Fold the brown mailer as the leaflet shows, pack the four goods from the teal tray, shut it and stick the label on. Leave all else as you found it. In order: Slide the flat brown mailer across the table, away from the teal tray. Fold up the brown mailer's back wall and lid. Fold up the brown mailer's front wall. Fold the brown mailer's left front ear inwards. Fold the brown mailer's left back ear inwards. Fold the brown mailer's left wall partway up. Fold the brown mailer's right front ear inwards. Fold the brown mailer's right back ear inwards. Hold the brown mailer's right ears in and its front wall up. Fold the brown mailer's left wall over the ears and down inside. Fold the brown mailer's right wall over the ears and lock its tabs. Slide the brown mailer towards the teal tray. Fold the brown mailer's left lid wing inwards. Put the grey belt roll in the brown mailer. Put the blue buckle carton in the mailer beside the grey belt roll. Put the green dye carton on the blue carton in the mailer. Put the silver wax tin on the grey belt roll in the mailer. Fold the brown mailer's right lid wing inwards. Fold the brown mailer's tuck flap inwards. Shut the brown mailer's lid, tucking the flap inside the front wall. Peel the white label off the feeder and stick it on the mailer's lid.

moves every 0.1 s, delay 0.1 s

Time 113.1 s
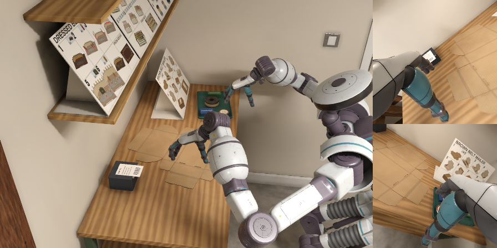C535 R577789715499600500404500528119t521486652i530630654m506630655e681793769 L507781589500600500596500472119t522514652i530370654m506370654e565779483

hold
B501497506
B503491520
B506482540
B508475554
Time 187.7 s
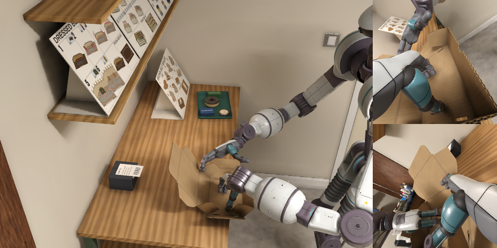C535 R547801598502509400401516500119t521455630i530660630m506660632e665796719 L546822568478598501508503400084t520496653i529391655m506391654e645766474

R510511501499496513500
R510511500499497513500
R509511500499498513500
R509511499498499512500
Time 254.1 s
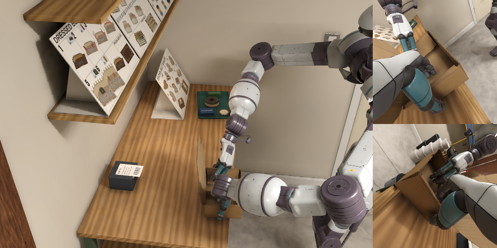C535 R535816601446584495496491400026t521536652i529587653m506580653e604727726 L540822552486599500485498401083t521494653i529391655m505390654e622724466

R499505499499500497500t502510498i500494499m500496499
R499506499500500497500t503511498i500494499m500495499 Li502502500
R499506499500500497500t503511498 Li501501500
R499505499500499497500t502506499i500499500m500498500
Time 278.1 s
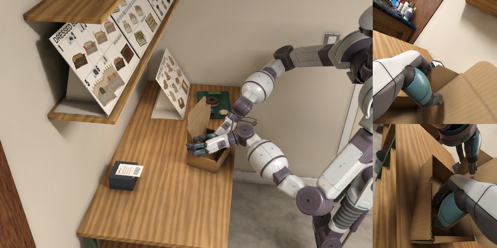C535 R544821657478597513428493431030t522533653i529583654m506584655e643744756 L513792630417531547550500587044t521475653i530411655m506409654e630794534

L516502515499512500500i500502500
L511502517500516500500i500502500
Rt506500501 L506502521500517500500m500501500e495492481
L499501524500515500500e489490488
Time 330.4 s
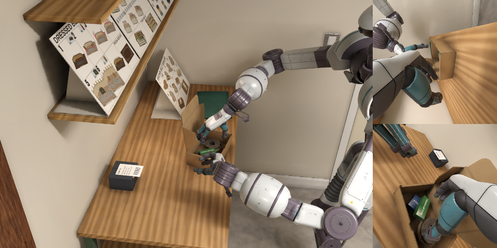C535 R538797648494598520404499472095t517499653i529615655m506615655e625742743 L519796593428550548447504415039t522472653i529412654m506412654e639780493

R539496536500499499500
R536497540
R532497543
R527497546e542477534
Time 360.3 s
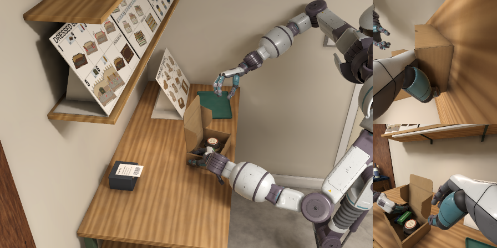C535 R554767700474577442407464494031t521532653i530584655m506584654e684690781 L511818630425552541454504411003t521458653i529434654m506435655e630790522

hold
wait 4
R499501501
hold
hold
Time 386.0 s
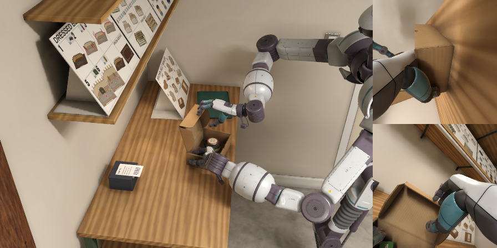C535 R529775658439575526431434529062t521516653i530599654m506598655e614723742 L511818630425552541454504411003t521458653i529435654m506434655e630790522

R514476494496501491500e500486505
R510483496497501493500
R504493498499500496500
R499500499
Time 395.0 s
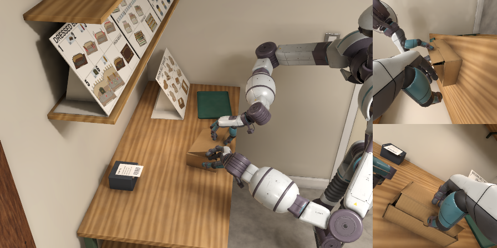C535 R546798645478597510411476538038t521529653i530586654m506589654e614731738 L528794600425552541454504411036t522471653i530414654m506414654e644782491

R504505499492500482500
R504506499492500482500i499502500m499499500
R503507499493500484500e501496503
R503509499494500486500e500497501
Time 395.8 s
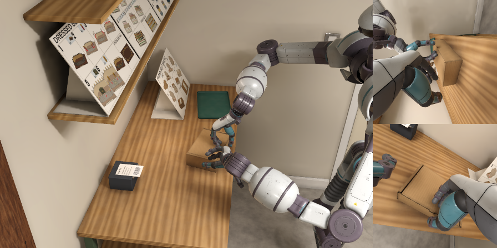C535 R550804643516598493410517539040t521528653i529589654m505587654e615729740 L528794600425552541454504411036t522471653i530414654m506414654e644781491

Ri501499500
hold
hold
R500504499i500499501
R500506499
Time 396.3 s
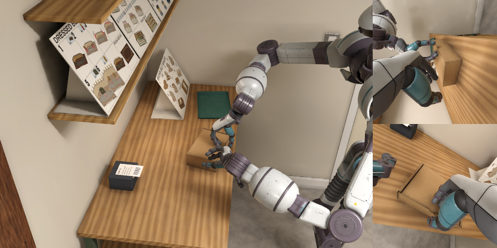C535 R550804643516598493410518539040t521528653i530588654m506588654e615729740 L528794600425552541454504411036t522471653i530414654m506414654e644781491

R501507499
hold
hold
Ri500502500
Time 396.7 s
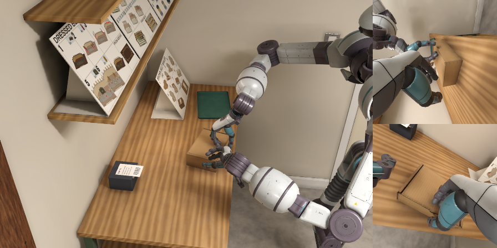C535 R550804643515599493410517539039t521528653i530586655m506588654e615729740 L528794600425552541454504411036t522471653i530414654m506414654e644781491

hold
R501502500 L495495504503499500500t500497500i500503500m500503500
R499494501500499498500i501503501 L488488512509496499500i500502500m500501500
R496488504500497498500 L484483518513494498500t501488498i499507499m500504499
R494484508500494499500i500501500 L483482518514494497500t500499500i500501500m500501500
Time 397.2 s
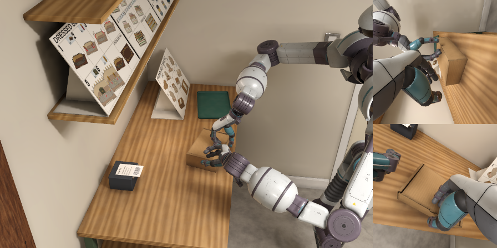C535 R550803643516598493409518538040t521528653i530589655m506588654e615729740 L525792603424550542457511410032t522468653i530416654m506415654e643783493

R494486512500490499500i500499500 L485485514512494497500t500494499i500504499m500503500
R493490515500486499500e509485515 L487489509510494498500t499504501i500498501m500500501
R492492518500484499500e511485517 L488492506509494498500
R491494518500483500500e513487517 L488493506508495498500
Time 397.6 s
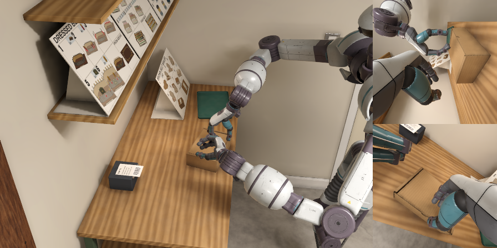C535 R547798648518598496405519524040t521528653i530588655m506588654e617724744 L519785608423546544465527410026t522464653i530418654m506418654e642787501

R491494519499483500500e514489517 L488493505508495498500
R492494519499482499500 L488492506508495498500t500501500
R492494520500482499500 L488493505508495498500
R492493519500482499500 L488491505508495498500
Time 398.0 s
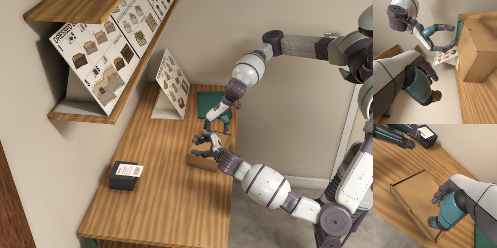C535 R544795656519598501402519499040t521528653i530588655m506588654e622719751 L514782610421544544473539412029t521467653i530417655m506417655e641790506

R492493519499482499500 L488491505508495498500
R492494519499482499500 L488493505508495498500
R492494519499483499500 L488493506508495498500
R492494519500483499500 L488492506507495498500
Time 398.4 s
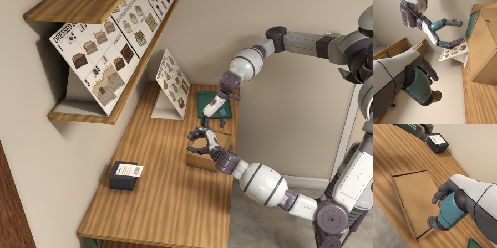C535 R540792664519598506405520474040t521528653i530588655m506588654e627716755 L509779613420541543480549415029t521467653i530417655m506417655e640792511

R492494519500482499500e506490507 L488492505507494498500
R492494519500482499500e505490505 L488492505508494498500
R492494519500483499500e505493505 L488493505508495497500
R492493519499483499500e504495504 L488491506508495498500
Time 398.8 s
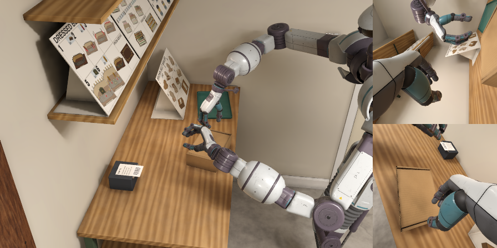C535 R537789672518598511415521452040t521528653i530588655m506588654e629712758 L504775615418540541488559420029t521467653i530417655m506417655e639794517

R494496515499486499500 L491494504506496498500
R496498508500492500500 L495498502
hold
hold
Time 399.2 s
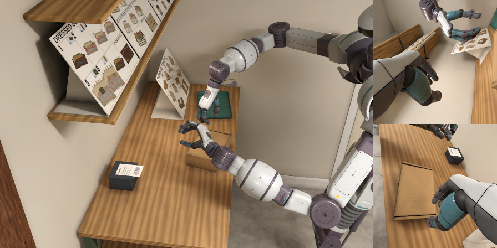C535 R535788677516598514424521438040t521528653i530588655m506588654e631711759 L501773616418539541493564424029t521467653i530417655m506417655e637795521

R501500499
hold
hold
R500501502 L500500501
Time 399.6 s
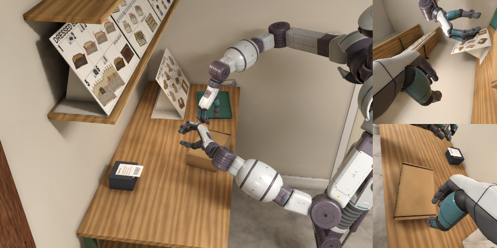C535 R535788677516598514424521439040t521528653i530588655m506588654e631711759 L501773616417539541493564424029t521467653i530417655m506417655e638795521

L500500502
hold
hold
hold
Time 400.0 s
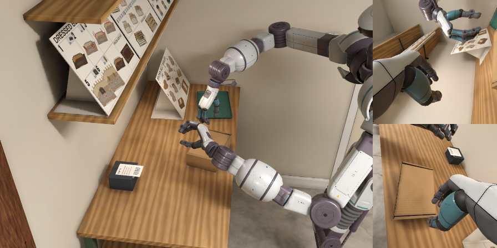C535 R535788677516598514424521439040t521528653i530588655m506588654e631711759 L501773616417539541493564424029t521467653i530417655m506417655e637795521

hold
L498498501502499500500
L495494504504498500500e497499503
L492489507507497499500e493495501
L488484508510496499500e488492499
L484483508513495498500e486491499
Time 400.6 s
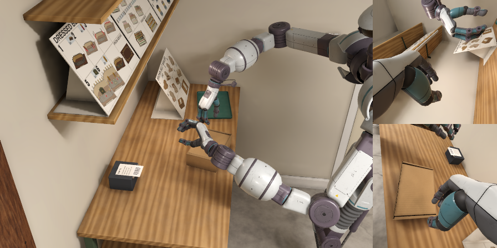C535 R535788677516598514424521439040t521528653i530588655m506588654e631711759 L499771618417537541495568427029t521467653i530417655m506417655e636794522

L480484507515493496500e483489499
L476484505516491495500e481487499
L473486502516490493500e480486499
L471495498516488491500e479485499
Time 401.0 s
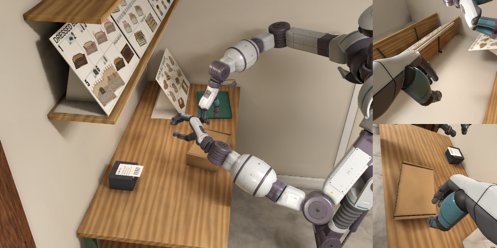C535 R535788677516598514424521439040t521528653i530588655m506588654e631711759 L491763621415534540505582442029t521467653i530417655m506417655e629789521

L470500494515486490500e479484499
L469506489513484488500e479482498
L470514485511483486500e480481498
L473521482510482485500e480481497
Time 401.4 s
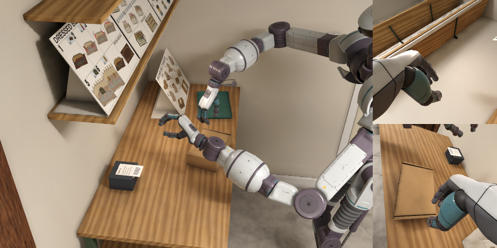C535 R535788677516598514424521439040t521528653i530588655m506588654e631711759 L478763618414539532526589463029t521467653i530417655m506417655e620783521

L476524480508482485500e481481496
L481526479505483485500e483482496
L485526478503485486500e485483497
L489522480502487487500e488485497
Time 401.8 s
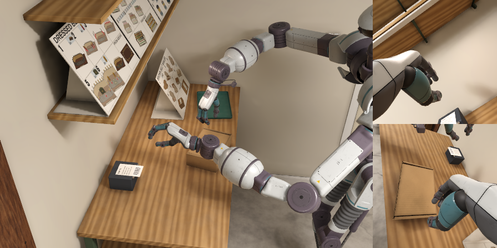C535 R535788677516598514424521439040t521528653i530588655m506588654e631711759 L468775609418556516554583485029t521467653i530417655m506417655e612774520

L493520482501489489500e490488498
L496516487500492492500e492491498
L498509492500495495500e495493499
L499504496e497497500
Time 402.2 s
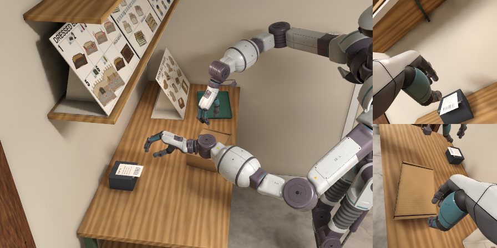C535 R535788677516598514424521439040t521528653i530588655m506588654e631711759 L465782602425565507565576494029t521467653i530417655m506417655e609771519

L500501499500499499500e499499501
Le499500500
L500499501
hold
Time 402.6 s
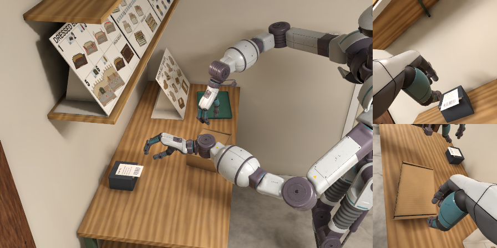C535 R535788677516598514424521439040t521528653i530588655m506588654e631711759 L465783601426567505567574496029t521467653i530417655m506417655e609770519

L499506500500500502500
L496521500500500507500
L494538500501500511500e515527524
L492546501501500513500e515528530
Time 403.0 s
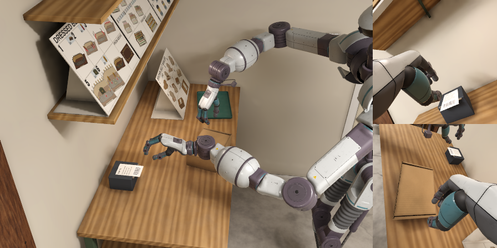C535 R535788677516598514424521439040t521528653i530588655m506588654e631711759 L464786601423564505564577496029t521467653i530417655m506417655e610773521

L490541501501500514500e509520531
L489537502501500513500
L489531502500501511500
L488520502500501508500
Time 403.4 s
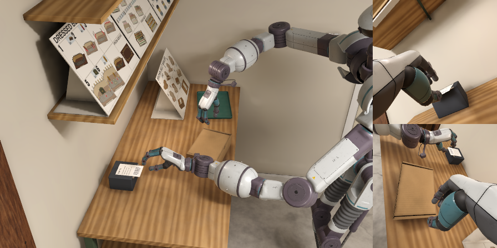C535 R535788677516598514424521439040t521528653i530588655m506588654e631711759 L460802601413550506550587497029t521467653i530417655m506417655e614781533

L486511501500500505500
L487507502
L487503501
L487502501
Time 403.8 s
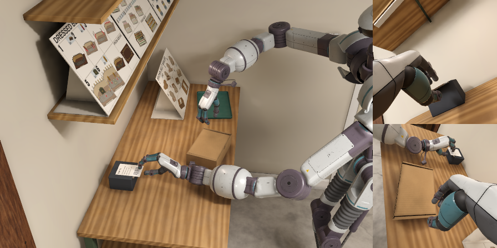C535 R535788677516598514424521439040t521528653i530588655m506588654e631711759 L454808602410542507542591497029t521467653i530417655m506417655e608778540

L488500500500500500500
L493501500
hold
hold
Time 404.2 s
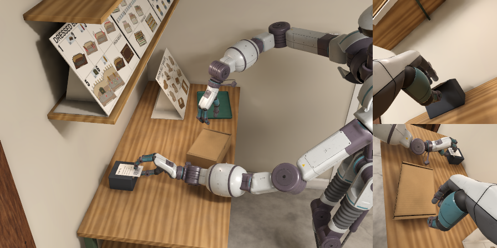C535 R535788677516598514424521439040t521528653i530588655m506588654e631711759 L450808602410542507542591497029t521467653i530417655m506417655e605774545

hold
hold
hold
Lt500498500i500504500m500503500
Lt500495500i500506500m500506500
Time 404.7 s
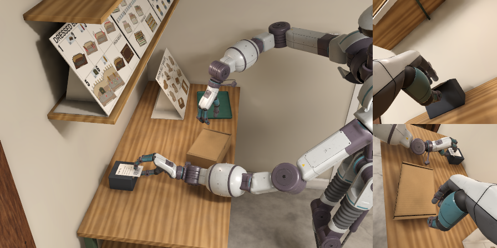C535 R535788677516598514424521439040t521528653i530588655m506588654e631711759 L450808602410542506542591497029t521467653i530417655m506417655e605774545

Li500506500
Li500506500m500506500
Lt500497501i500506500m500506500
Lt500497500i500506499m500506499
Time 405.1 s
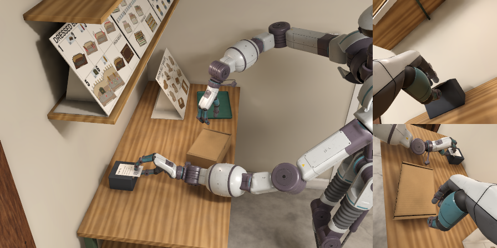C535 R535788677516598514424521439040t521528653i530588655m506588654e631711759 L450808602410542506542591497018t522463653i530424655m506423655e605775545

Lt500495500i500507500m500506500
Lt500494500i500506500m500505500
Li500505500m500505500
Lt500495500i500502500m500505500
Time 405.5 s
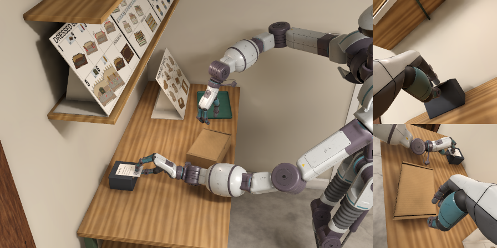C535 R535788677516598514424521439040t521528653i530588655m506588654e631711759 L450808602410542506542591497006t522458653i530431655m506431655e605775545

Lt500494500
Lt500498499i500503499m500501499
Lt500494498i500506498m500502498
Lt501491496i500509496m500505497
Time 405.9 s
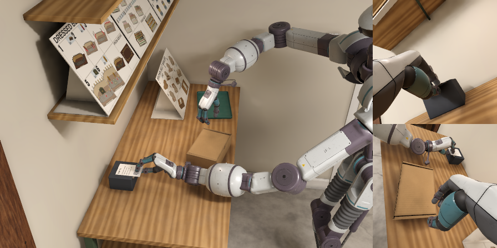C535 R535788677516598514424521439040t521528653i530588655m506588654e631711759 L450808602410542506542591497001t522454654i530432655m506433656e605775545

Lt501489496i499510496
hold
L500498500
L501492500i500509497m501505498
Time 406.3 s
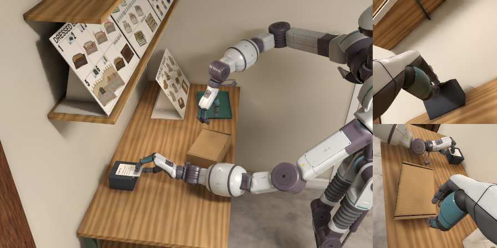C535 R535788677516598514424521439040t521528653i530588655m506588654e631711759 L450808602409542506542591497000t522452652i529434655m505433655e605774545

L501484500
L502478500
L503471500
L504467499
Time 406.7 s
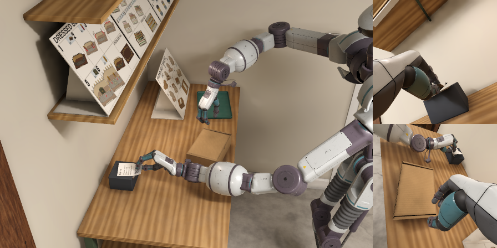C535 R535788677516598514424521439040t521528653i530588655m506588654e631711759 L450803602410542506542591497000t522450652i530436654m506437653e606775542

L509468500
L515473502500501500500
L526480504500503500500
L538487507500505500500
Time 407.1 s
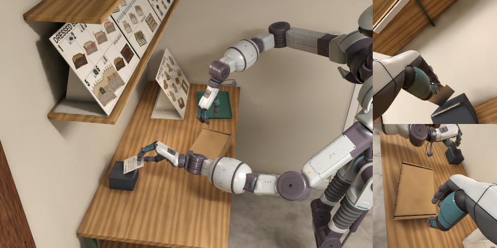C535 R535788677516598514424521439040t521528653i530588655m506588654e631711759 L454790602410543507543590497000t521450652i530436654m506437653e609777535

L547494507500506499500e528515467
L552497509500507499500e528513466
L553498509500507499500e528510467
L553500510500507499500e528509470
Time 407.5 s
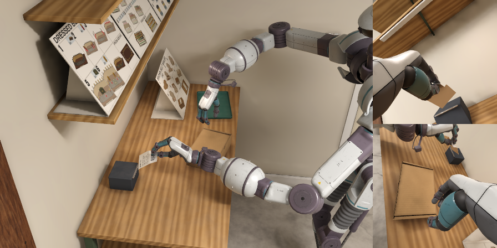C535 R535788677516598514424521439040t521528653i530588655m506588654e631711759 L471786605411544513544590493000t521450652i530436654m506437653e620783523

L553499510501507499500e527507471
L553500510501507499500e526505472
L553499510500507499500e525503473
L553499510500507499500e524501475
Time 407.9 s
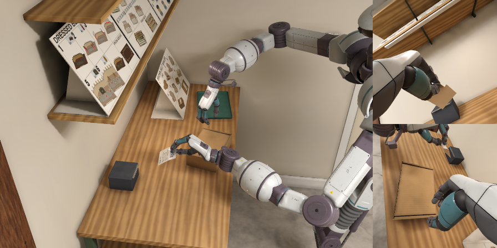C535 R535788677516598514424521439040t521528653i530588655m506588654e631711759 L493786610414546522544589489000t521450652i530436654m506437653e631786511

L553500510500507499500e524501476
L553500509500507499500e523500477
L551500511500507499500e521500480
L549500514500506499500e519501484
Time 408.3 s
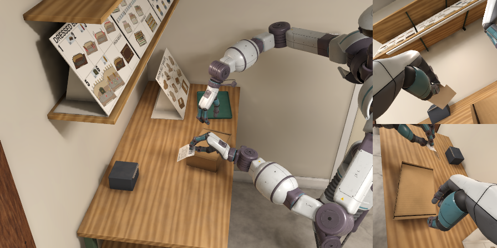C535 R535788677516598514424521439040t521528653i530588655m506588654e631711759 L518785614417547530544588484000t521450652i530436654m506437653e643787499

L542501521500505499500e514504496
L533504529500504499500e508509508
L524505538e501513521
L518507544e497516530
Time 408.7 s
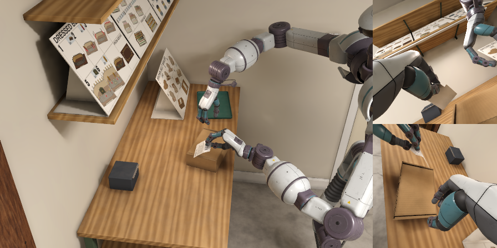C535 R535787677516598514424521439040t521528653i530588655m506588654e631711759 L533785622420548535544588481000t521450652i530436654m506437653e646788498

L514506547e495517536
L513506547e496517538
L514507546e497516538
L514506545e498515538
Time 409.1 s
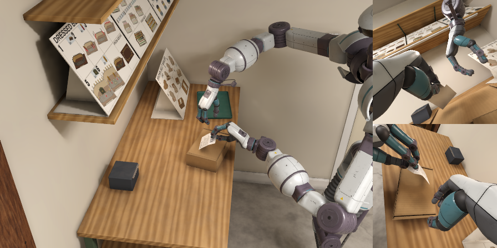C535 R535788677516598514424521439040t521528653i530588655m506588654e631711759 L539788640420548536544588481000t521450652i530436654m506437653e645795512

L511503533e498509528
L505503516t502493498i500508497
hold
hold
